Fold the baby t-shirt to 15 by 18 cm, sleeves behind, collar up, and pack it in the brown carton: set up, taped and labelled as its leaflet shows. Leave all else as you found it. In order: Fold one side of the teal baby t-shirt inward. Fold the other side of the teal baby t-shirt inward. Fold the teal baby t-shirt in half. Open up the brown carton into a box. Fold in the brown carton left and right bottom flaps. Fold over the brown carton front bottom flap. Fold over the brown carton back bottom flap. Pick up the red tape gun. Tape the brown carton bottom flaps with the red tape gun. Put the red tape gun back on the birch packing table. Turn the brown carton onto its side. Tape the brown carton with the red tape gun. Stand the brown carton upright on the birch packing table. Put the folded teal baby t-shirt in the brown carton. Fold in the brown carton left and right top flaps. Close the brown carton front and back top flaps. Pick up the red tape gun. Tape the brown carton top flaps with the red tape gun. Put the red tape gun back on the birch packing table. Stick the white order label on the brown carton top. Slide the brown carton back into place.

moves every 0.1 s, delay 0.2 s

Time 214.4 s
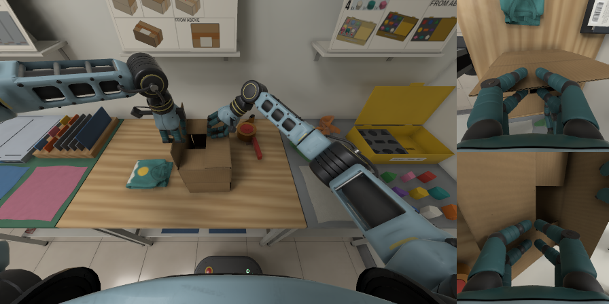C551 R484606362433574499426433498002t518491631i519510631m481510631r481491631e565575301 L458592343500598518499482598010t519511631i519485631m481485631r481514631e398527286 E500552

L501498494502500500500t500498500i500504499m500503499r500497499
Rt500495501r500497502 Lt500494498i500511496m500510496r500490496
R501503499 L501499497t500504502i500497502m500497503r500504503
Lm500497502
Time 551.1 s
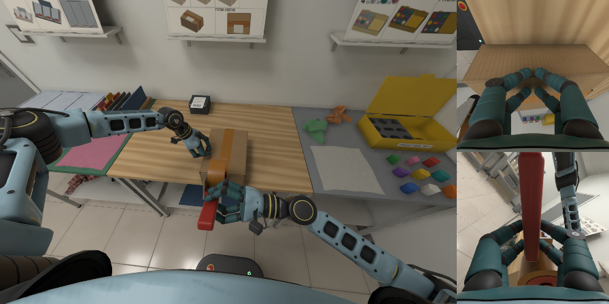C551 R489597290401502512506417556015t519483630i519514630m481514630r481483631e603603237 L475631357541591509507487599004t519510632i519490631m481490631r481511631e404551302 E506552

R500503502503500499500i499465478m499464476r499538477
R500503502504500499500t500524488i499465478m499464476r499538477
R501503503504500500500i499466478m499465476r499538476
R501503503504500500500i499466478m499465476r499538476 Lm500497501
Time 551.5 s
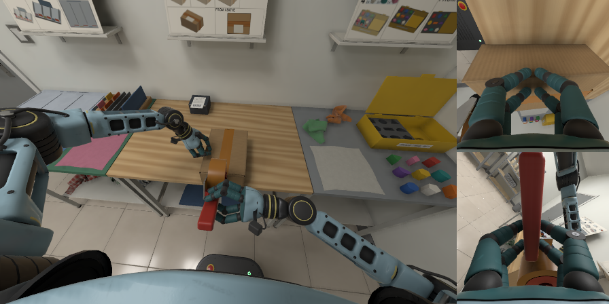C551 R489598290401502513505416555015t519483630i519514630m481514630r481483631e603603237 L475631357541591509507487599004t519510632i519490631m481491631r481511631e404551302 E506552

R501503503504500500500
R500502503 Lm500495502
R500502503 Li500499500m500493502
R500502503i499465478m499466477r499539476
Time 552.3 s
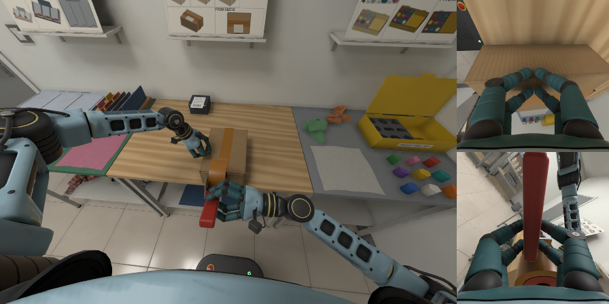C551 R489600292401502513505415552015t520483630i519515630m481513630r481481631e602604236 L475631357541591509506487599004t519510632i519490631m481493629r481511631e404551301 E506552

R500502501 Li500499501m500489504
Rt499524488i499465478m499467478r499540475 Lm500488504
hold
Lm500487505
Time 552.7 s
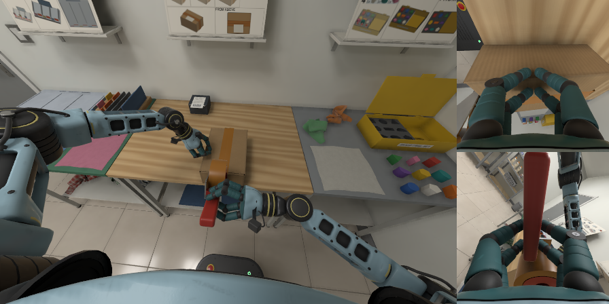C551 R489601292401502513505415553015t520483630i519515630m481512630r481481631e601604235 L475631357541591510506487599004t519510632i519490631m481493630r481511631e404551301 E506552

Lm500487505
Lm500486505
hold
R501500501 Lm500485505
R501501502 Lm500484505
R501502502 L501504498
R501503503 Lm500483505
R501504503 L501505498
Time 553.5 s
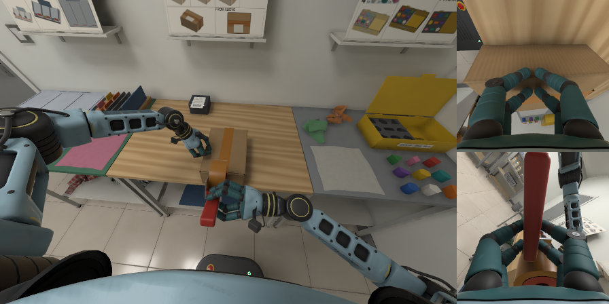C551 R489602292401502513505415553015t520484630i519515630m481512630r481481631e601604235 L475631358541591510506487599005t519510632i519489632m481492630r481511631e404551301 E506552

R501505503502500499500 Lm500482505
R500505503 Li500500499
R500505503m499468479 Lm500481505
R500505503
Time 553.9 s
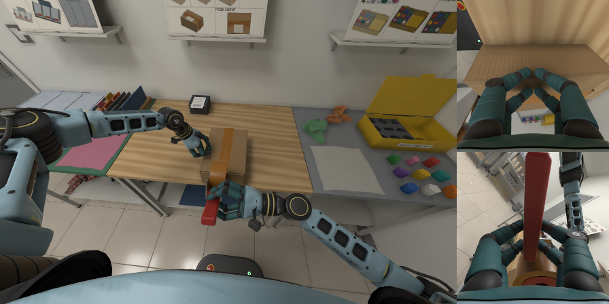C551 R489603293401502513505416553015t520484630i519515630m481512630r481480631e601605235 L475631358541591510506486599005t519510632i519489632m481492630r481511631e404551302 E506552

R501505502502501500500 Lm500480505
R501505502 Lm500480505
R501504502 Lm500479505
R500505502
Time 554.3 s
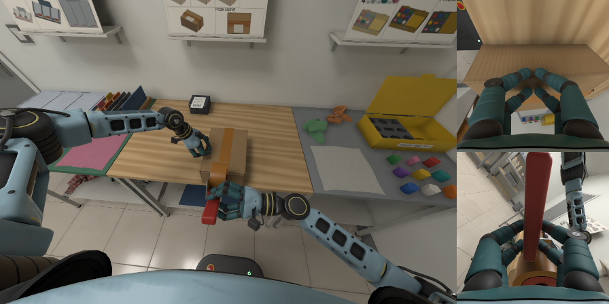C551 R489605294401502513505416554015t520484630i519515630m481512630r481480631e600605235 L475631358541591510506486599005t519510632i519489631m481492630r481511631e404551302 E506552

R500505502502500499500
R500505502 Lm500478506
R500504502
R500503502
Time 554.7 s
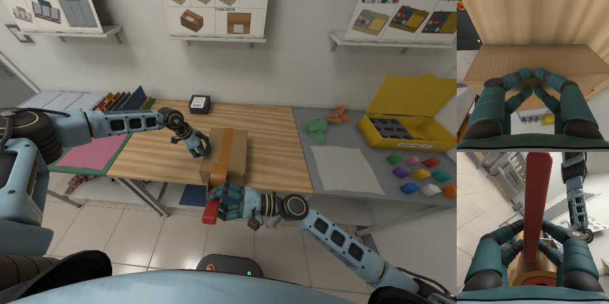C551 R489607294401502513505417555015t520484630i519515630m481512630r481480631e599606234 L475631358541591510506486599005t519510632i519489631m481491630r481511631e404551302 E506552

R500502501503500500500 Lm500477506
L501506497
R501500501
Lm500476506
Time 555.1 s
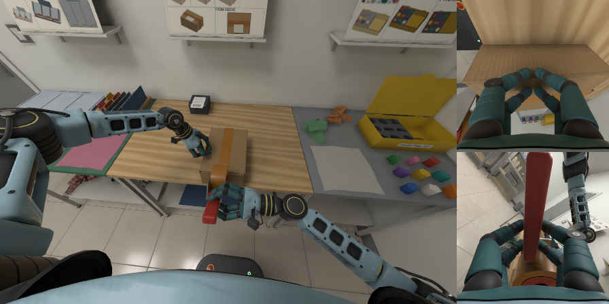C551 R489608294401502513505417556015t520484630i519515630m481512630r481480631e599606234 L475631358541591510506486599005t519510632i519489631m481491630r481511631e404551301 E506552

hold
R500499501t499523489m500469480r500541474
Lm500475506
R500498502502501500500
R500497503501501500500
R501495506499501500500 Lm500474506
R501493508498500500500
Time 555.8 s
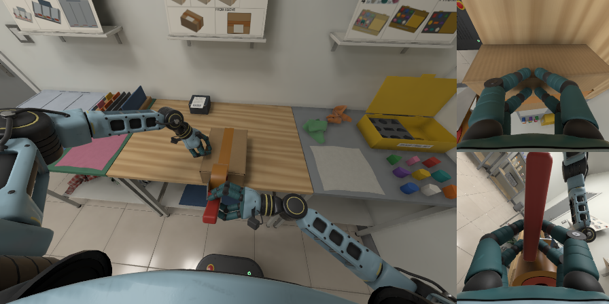C551 R489608295401502513505417556015t520484630i519515630m481512630r481480631e599606234 L475631358541591510506486599005t519510632i519489631m481491630r481511631e404552302 E506552

R502491510496500500500
R502491512496500501500 Lm500473507
R502491512495500501500
R501491513495501501500
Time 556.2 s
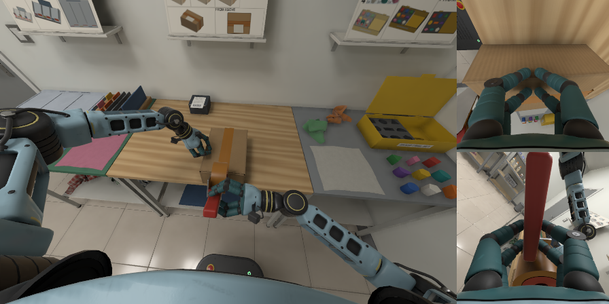C551 R490607297401502512506421561015t520484630i519515630m481512630r481480631e599606236 L475631358541591510506486599005t519510632i519489631m481491630r481511631e404552302 E506552

R501491512495501501500 L501506496m500473506
R502491513495501501500e502496513 Lm500472506
R502491513495500501500e502496513
R502492513496500500500 Lm500472505
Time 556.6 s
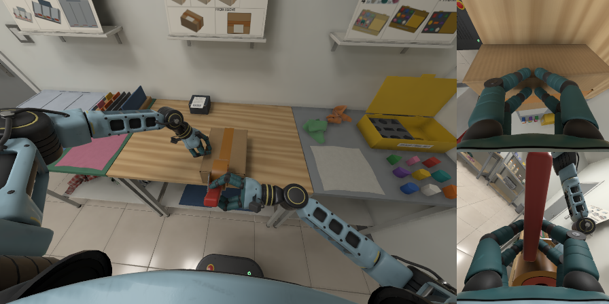C551 R490604301401502513507427568015t520484630i519515630m481512630r481480631e599606240 L475631358541591510506486599005t519510632i519489631m481491631r481511631e404551301 E506552

R502493513496500500500 Lm500471505
R502493513496501500500
R502494513496501501500
R501495512497501501500
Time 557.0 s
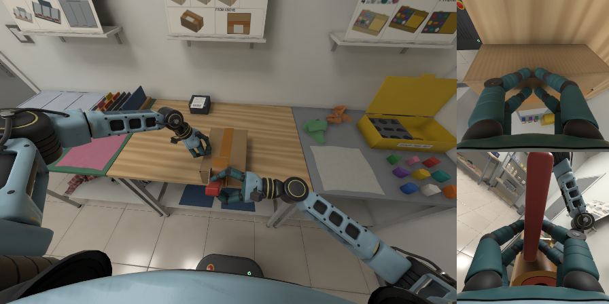C551 R491602304401502512507433574015t520484630i519515630m481512630r481480631e600604244 L475631358541591510506486599005t519510632i519489631m481491631r481511631e404551302 E506552

R501496509 Lm500470505
R501498506501501500500m500469481r500542473
hold
L501507497
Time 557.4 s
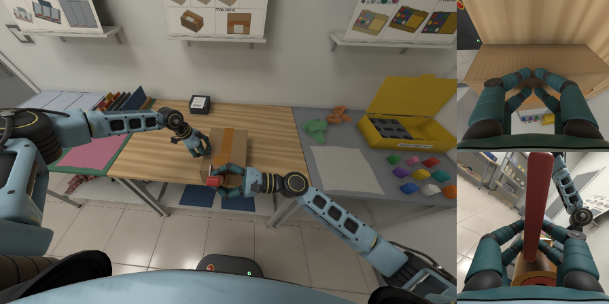C551 R491600307401502512508438578015t520484630i519516630m481512630r481480631e599604247 L475631358541591510506486599005t519510632i519489631m481491631r481511631e404551302 E506552

Lm500470504
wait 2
R500500499503500499500
R499500496
R499499491502501499500
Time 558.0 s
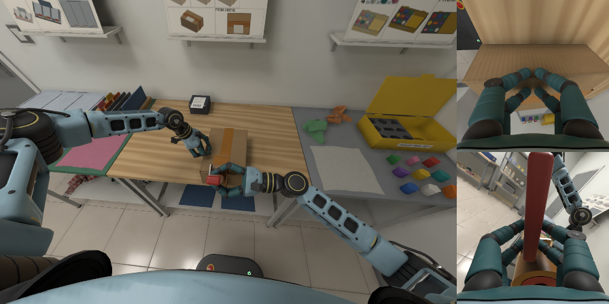C551 R491600308401502512509439579015t520484630i519516630m481512630r481480631e599604247 L475631358541591510506486599005t519510632i519489631m481489631r481511631e404552302 E506552

R498498486 L500505496m500471505
R497497482501501499500 L497499497
R497497480501501500500t499523489i501464477m501468479r501542472 L493491497m500472505
R496497479500501500500 L489484499m500474505
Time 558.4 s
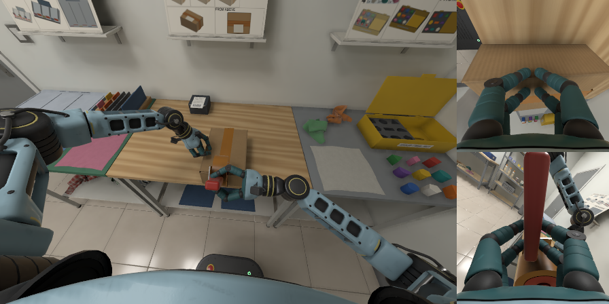C551 R491600304401502513509439579015t519484630i519515630m481513631r481482631e600603245 L475631358541591510506487599005t519510632i519489631m481488631r481511631e404551301 E506552

R496497480500501500500 L488479500m500482503
R497497483i501464477m501467479r501540473 L490477501m500505500
R498497486500501500500 L492481500m500521497
R500497491 L495488500m500524495
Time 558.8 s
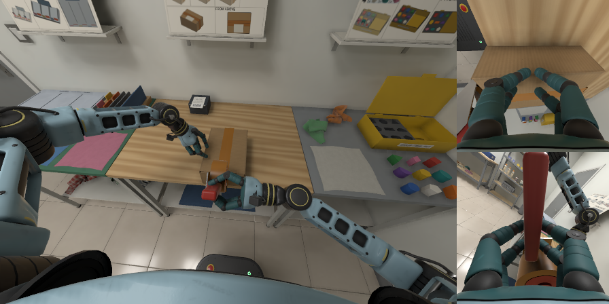C551 R489599298401503514510439579015t519484630i519515630m481514631r481482631e603602242 L472626358540591510506487599005t519510632i519489631m481464636r481511631e402550299 E506552

R500498495500500500500 Lm500518496
R500499497 Lm500510497
hold
L501499499
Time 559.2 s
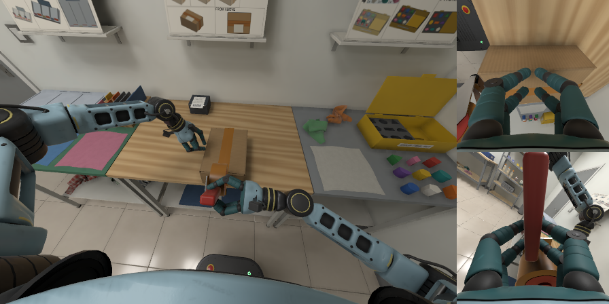C551 R489599296401503515510440579015t519484630i519515630m481514631r481482631e604602240 L470622358540591509506487599005t519510632i519489631m481487632r481511631e400548298 E506552

hold
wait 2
R501500499 L502499498
R502500498
hold
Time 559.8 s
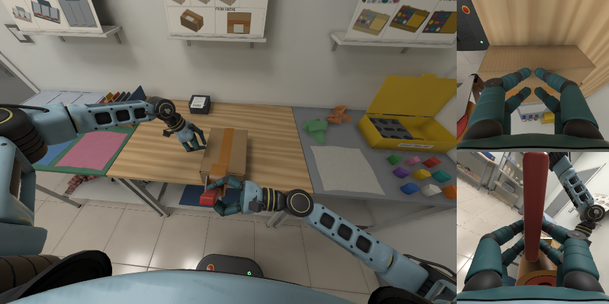C551 R489599295401503515510440580015t519484630i519515630m481514631r481482631e604602240 L470622358540591509507487599005t519510632i519489631m481490631r481511631e400548298 E506552

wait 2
R500499499
L500499499
R501497499501500499500 L501499499t500509500i500491501m500491500r500509500
R505494499 L504497500502501498500t500513500i500488501m500487500r500513500
R509489498500500498500 L507496500504502496500
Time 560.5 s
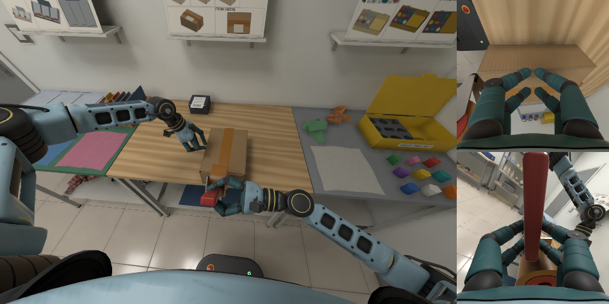C551 R489599295401503515510440580015t519484630i519515630m481514631r481482631e604602240 L471622358540591509507487599005t519510632i519489631m481490631r481511631e400548298 E506552

R513485499500499497500 L510495501505503494500
R516482499500499496500i501464476m501466478r501540473 L512495501506504493500
R519479500500498496500 L514494502507505492500
R521478501499498495500 L514493504508505491500
